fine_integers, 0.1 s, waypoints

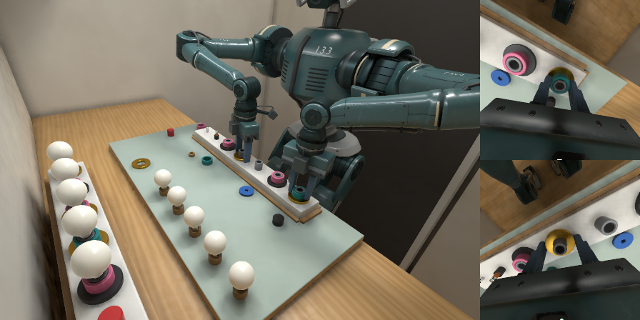R 330 -14 885, 0 0 -100, 26 97 0, 55. L 331 226 895, 1 0 -100, -26 97 -1, 34. Base. Camera 775 523 1287, -54 -66 -52, -80 60 5
32990,-1400,88539,-4096,-31144,-2,5473,33120,22574,89525,-4098,31077,-78,3387,0,0,0

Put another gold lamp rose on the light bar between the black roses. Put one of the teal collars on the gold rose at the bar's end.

32984,-1395,88528,-4104,-31125,-52,6474,33104,22585,89467,-3977,31096,59,4387,-56,-8,1
